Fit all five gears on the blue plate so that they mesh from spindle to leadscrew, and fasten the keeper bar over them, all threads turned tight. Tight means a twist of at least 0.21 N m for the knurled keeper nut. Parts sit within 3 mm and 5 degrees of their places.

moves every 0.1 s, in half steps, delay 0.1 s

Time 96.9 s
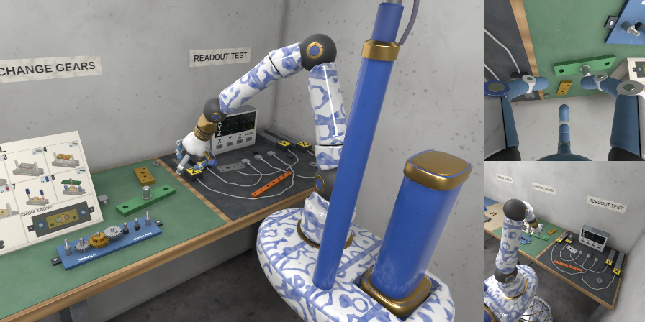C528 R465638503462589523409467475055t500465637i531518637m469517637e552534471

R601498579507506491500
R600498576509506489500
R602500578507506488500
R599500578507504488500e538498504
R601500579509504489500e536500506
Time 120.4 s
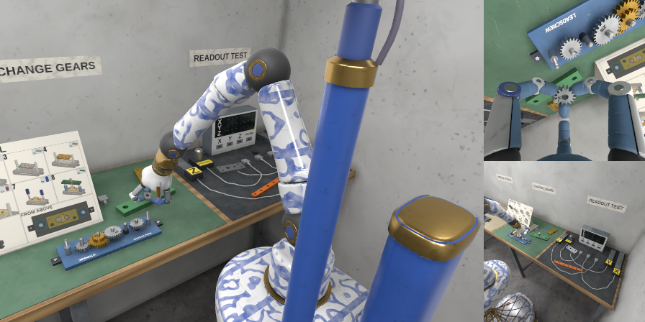C528 R437651468461588528413455519026t500480631i519510631m481510631e515538427

R494500498499496494500
R488498493496492489500t500504498i492495495m508494495
R480498484493486479500
R470498477489480471500
R458498467486472463500
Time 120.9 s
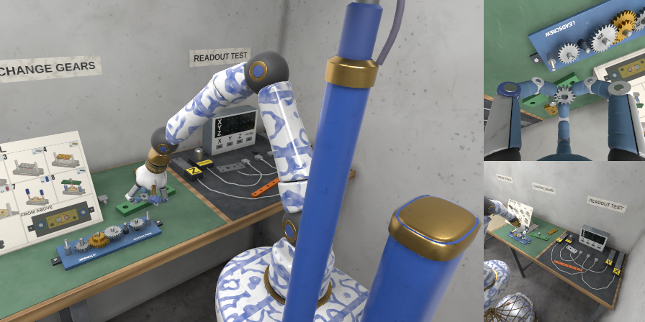C528 R435651466469592523407466513026t500479631i519509631m481509631e515541432

R453498463481466460500
R457500464480468461500
R465500470482474468500
R475500477486482479500
R484500485491488488500
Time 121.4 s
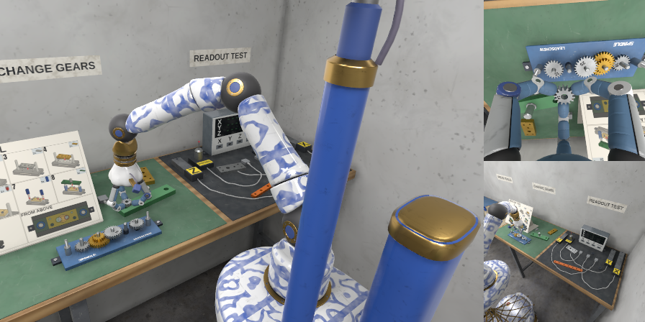C528 R425651457497600502400497491026t500479631i519509631m481509631e503555443

R495500493497494495500
R498500499500498497500
hold
hold
hold
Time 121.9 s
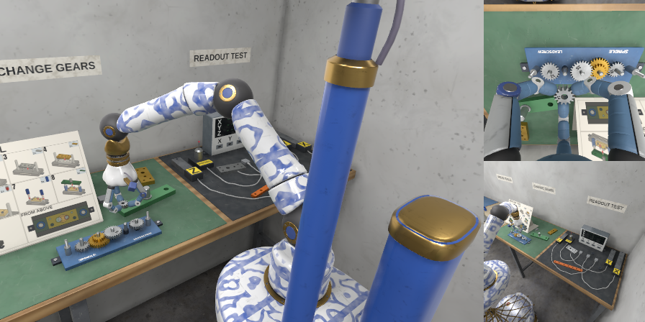C528 R423651456501600500401501487026t500479631i519509631m481509631e498559443

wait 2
R501518498
R502540497500498497500
R501550496
R498548496500498497500
R501542498
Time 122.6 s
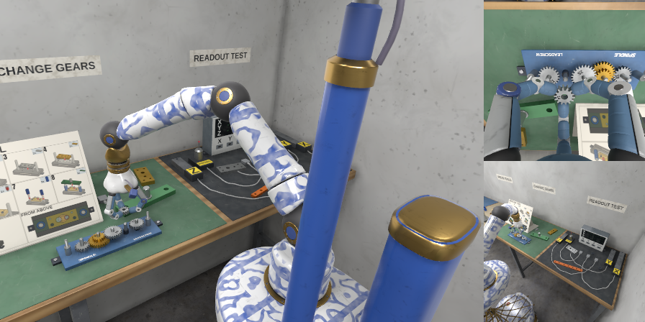C528 R424658455502600500401502486026t500479631i519509631m481509631e496562444

R500538500
R500536500
R500532500
R500520500t500506497i493494495m508496495
hold
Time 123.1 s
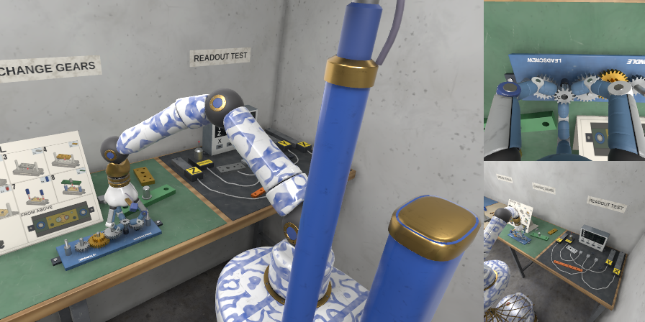C528 R424668455503600500401503486026t500479632i519509631m482509631e493567446

hold
hold
Rt500503498i496498498m504498498
R500498500t500500499i499500500m500499500
Rt500499500i501501500m499500500
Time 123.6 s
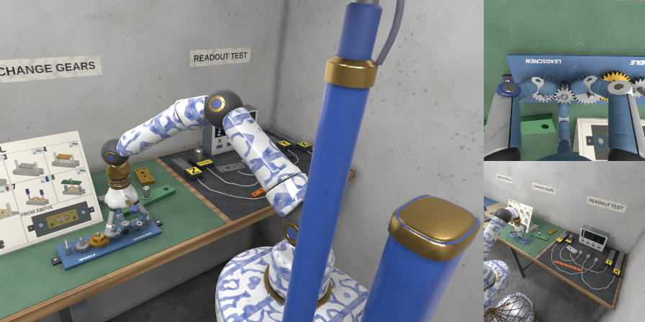C528 R424669455503600500401503486026t500479632i519508631m482509631e493567446

Rt500498500i501501500m498501500
Rt500498500i502501500m498501500
Rt500497500m498502500
Ri502502500
Rm498502501
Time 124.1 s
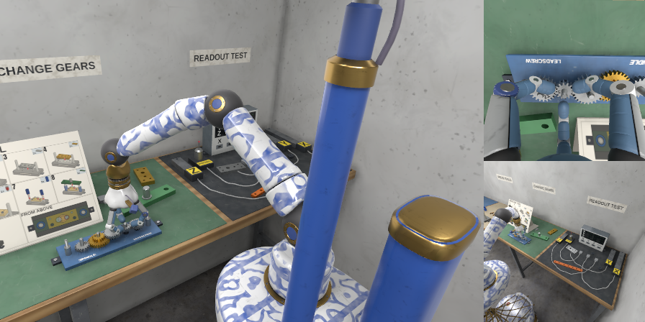C528 R424669455503600500401503486031t500476632i522509632m479510631e493567446

Rt500499501i501503501
hold
R500494500m499501501
R500474500e510492503
R503450500i500501500
R511428506503502502500
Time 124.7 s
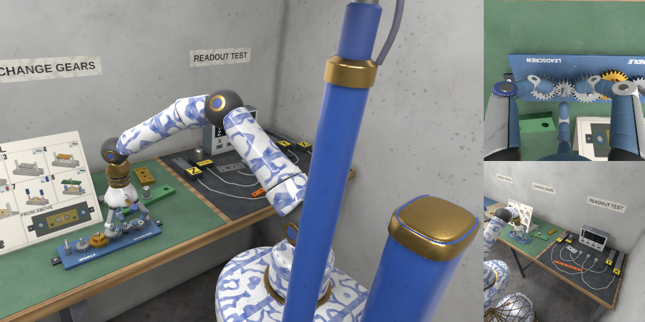C528 R423666455503600500401503486036t500473633i523513632m477513632e494566446

R523416516507504508500
R553424536515510517500
R584440555523516526500
R602452568527520531500
R607458571525520533500
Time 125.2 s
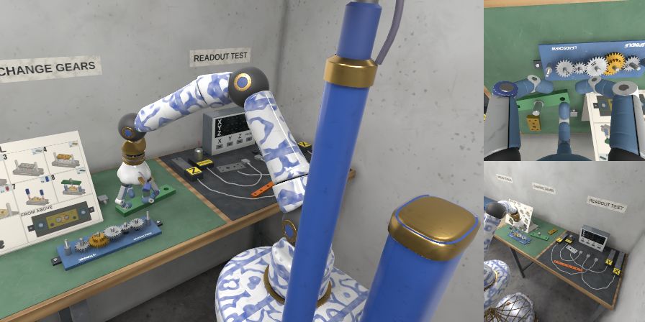C528 R433648462491599510401492492037t500474633i523513633m477513633e510549440

R609468575522520527500
R608474577517522521500
R608480577513522516500e562474463
R609486578510522510500
R608492580508522503500
